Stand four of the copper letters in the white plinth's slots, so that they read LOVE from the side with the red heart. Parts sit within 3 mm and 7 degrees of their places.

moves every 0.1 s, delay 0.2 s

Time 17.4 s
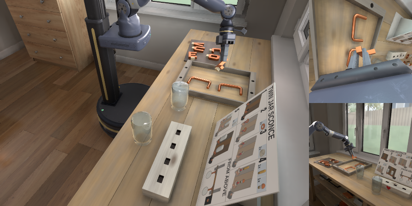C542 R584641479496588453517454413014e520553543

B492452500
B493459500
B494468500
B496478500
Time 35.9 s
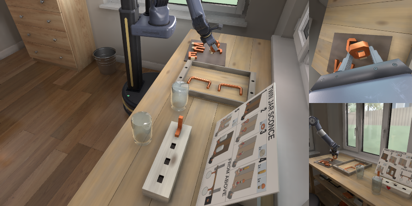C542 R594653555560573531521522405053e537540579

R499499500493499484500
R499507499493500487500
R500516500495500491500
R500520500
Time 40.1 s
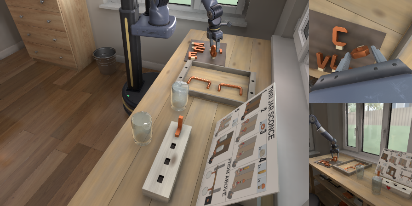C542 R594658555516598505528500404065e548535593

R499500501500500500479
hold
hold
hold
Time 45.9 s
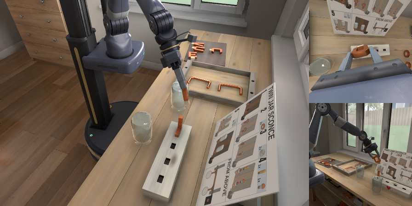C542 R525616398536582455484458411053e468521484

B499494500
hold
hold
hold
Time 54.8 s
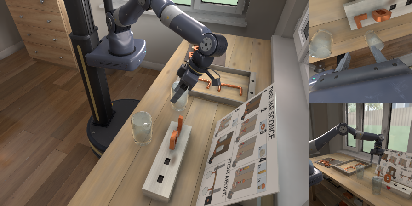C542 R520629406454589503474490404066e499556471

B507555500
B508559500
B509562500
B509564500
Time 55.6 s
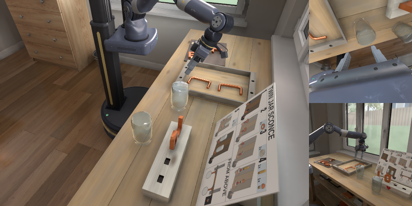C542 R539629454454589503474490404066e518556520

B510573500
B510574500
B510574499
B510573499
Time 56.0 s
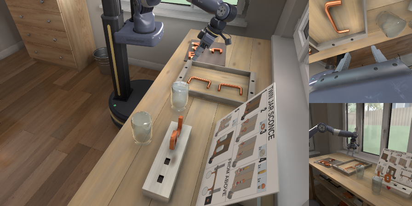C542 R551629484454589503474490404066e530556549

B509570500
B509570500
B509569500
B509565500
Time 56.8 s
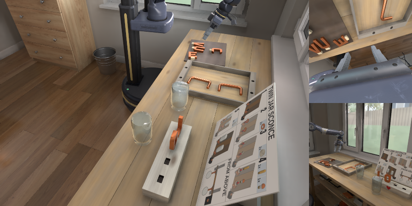C542 R572628538454589503474490404066e552556604

B506546500
B506541500
B505535500
B504530500
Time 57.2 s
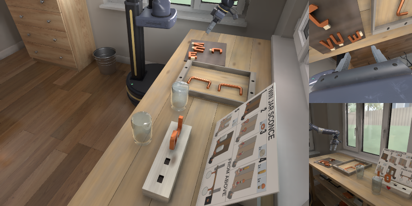C542 R580628558454589503474490404066e559556623

B503525499
B503520500
B502513500
B501507500
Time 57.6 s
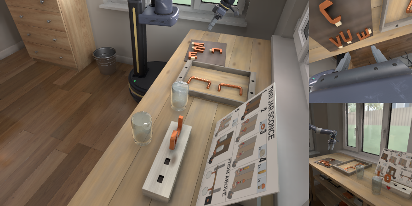C542 R584628568454589503474490404066e563556633

hold
hold
hold
R500505506501500502500
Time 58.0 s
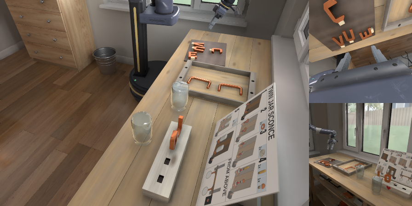C542 R585629569454589503474490404066e564556635

R500513513502501504500
R501522521503502507500
R502528526504503508500
R503533530505503507500
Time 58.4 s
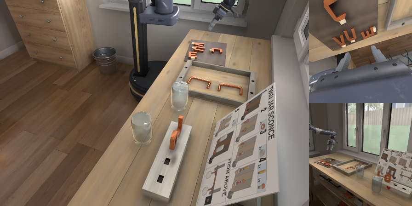C542 R585634574449586506473491404066e567557635

R504534530505504504500
R505535530505504501500
R506534527504503499500
R505531523503503499500
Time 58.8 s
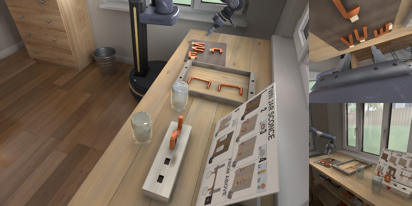C542 R587649587444581515468496405066e571562636

R503526518502503498500
R500518511
R498511505
R498505502
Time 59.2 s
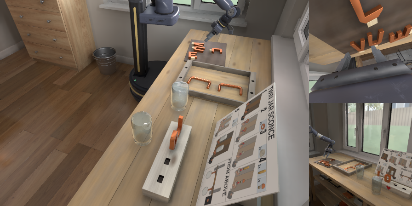C542 R589660595446582520465499406066e574565636

hold
hold
hold
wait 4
R497507502501500500500
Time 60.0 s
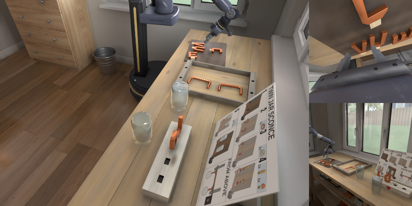C542 R588662595446582520465499406066e574565636

R494514504
R492518505
R492518504
R493515503
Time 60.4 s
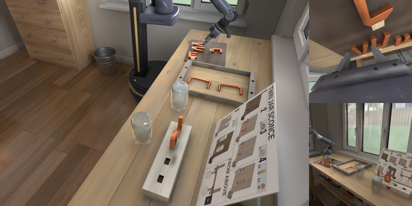C542 R586667596446582521465500406066e574567635

R495510502
R495510502501500500481
hold
R496510503
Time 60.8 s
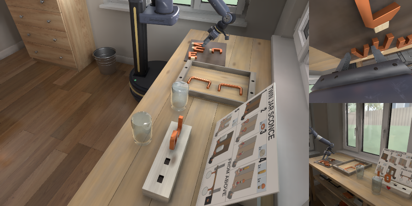C542 R585669596446582518465498406064e574568635

hold
hold
hold
hold
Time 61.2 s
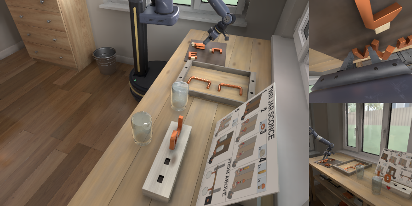C542 R585670597445582519465498406047e574568635

hold
hold
hold
R499500502
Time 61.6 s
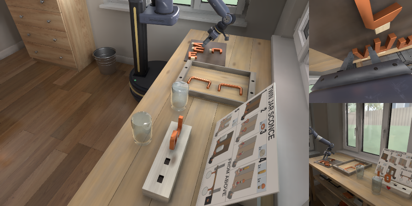C542 R585670597445582519465498406047e574569635

R501494502
R503491504
R504491507
R504496510
R503501511
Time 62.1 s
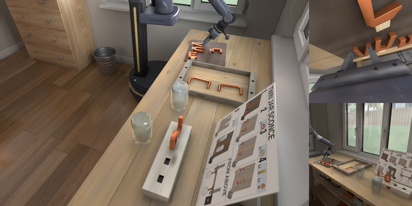C542 R586667598446582520465500406047e574567636

R502505509
R500507507
R499507505
R499505504
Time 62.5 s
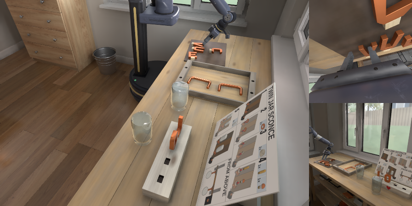C542 R587669602446582521464500407047e576566637

R501502505
R502500507
R503499508
R503499507
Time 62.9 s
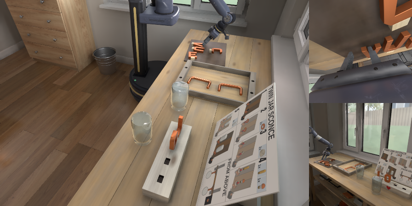C542 R588671604446582521465500406047e576566638

R503499506
R503497505
R503493502
R503490498
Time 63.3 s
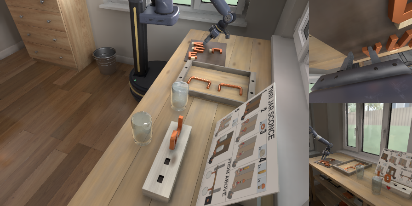C542 R590670606446582521465500406047e577565639

R502488495501498499500
R500488493501495499521
R498488490500495499500
R497489487500495500500
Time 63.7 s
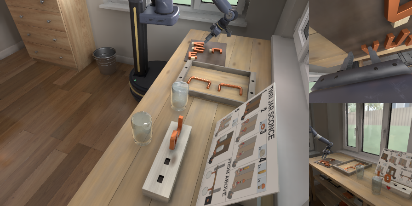C542 R591666605446582519468501405050e577564640

R496490485501495500500
R497492486501496500500
R497495492
hold
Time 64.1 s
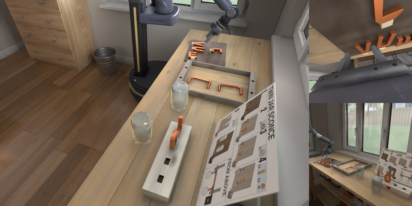C542 R590662598445582517474502403068e575563639

hold
hold
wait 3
R497506501499501500504
R493514501498502500500
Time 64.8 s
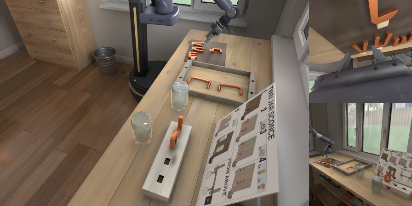C542 R589661598445582516475502403068e575563638

R491519502498502500500
R491519502499502500494
R492516502
R494511501
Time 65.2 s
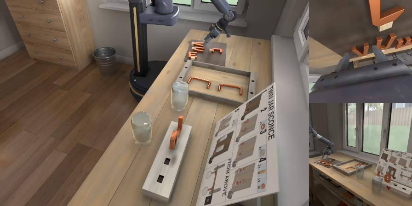C542 R586669598445582516472500404071e575566637

R497505501
R499501501
hold
R500499501500500500481
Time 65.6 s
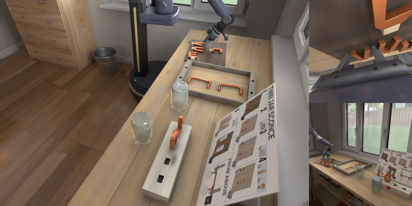C542 R585672599445582516472500404066e575567636

hold
hold
R499499500
hold
hold
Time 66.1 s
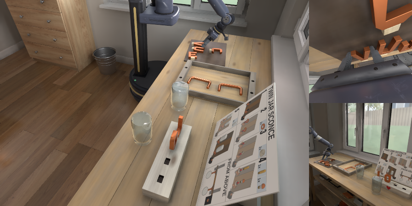C542 R585672599445582516472500404057e575567636

hold
R499490501
R499480500500500499500
R500470498501501496500
R500465495503503493500
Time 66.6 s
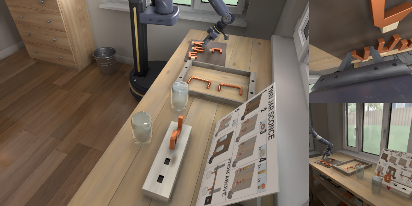C542 R585668599446582516472500404057e574564637

R500466491505504489500
R501472488506505485500
R501476486505505483500
R501477486505505483500
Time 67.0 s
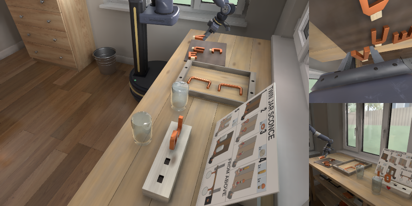C542 R586654595460589524467511406057e566555637

R501479486504504484500
R501480485503504483500
R500480484502505483500
R499480484502505483500
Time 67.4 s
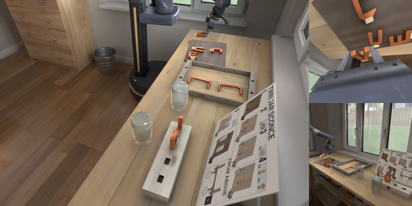C542 R586645588486594531466525409057e557550634

R498480484501504483500
R497479482500504483500
R496479482500504483500
R496479482499503482500
